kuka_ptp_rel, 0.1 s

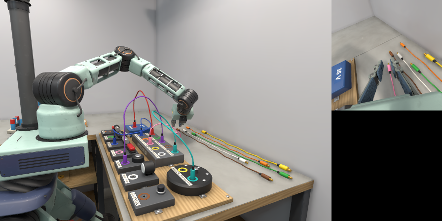R joints -48 68 -64 108 118 96 46, 566 237 55, 23 78 -57, 96 -29 0, 26. Torso joints 302. Base. Camera 86 -691 309, 40 90 -17, 92 -40 1

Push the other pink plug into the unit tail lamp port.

PTP_REL {A1 0.00, A2 0.31, A3 0.24, A4 -0.09, A5 0.32, A6 -0.11, A7 -0.13}
